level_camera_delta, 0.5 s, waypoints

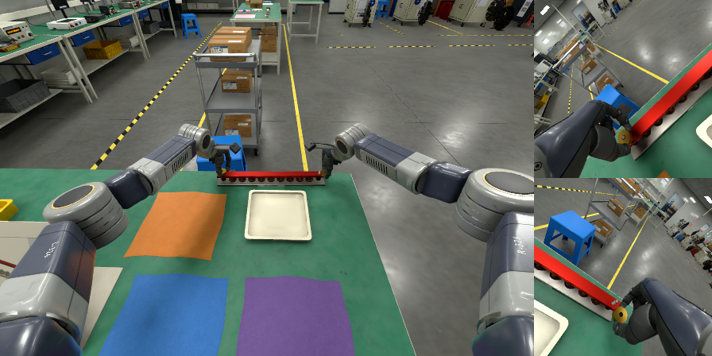R 204 537 606, -1 100 0, 2 0 100, 13, tips 13 28 125, 16 66 126, 7 45 62, -10 43 56, -22 42 51. L -159 552 631, 0 100 -1, -17 -1 -99, 8, tips 8 -29 126, 27 -59 125, 7 -44 70, -10 -41 62, -22 -40 56. Base. Head 0 43. Camera 610, 0 68 73, 100 0 0

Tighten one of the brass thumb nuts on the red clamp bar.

R499501501500500500487t501510498i501491498m500499501r500500500l500500500 L496501502500500500504t492502498i502492500m500500499r500500500l500500500 B500500501 E501500
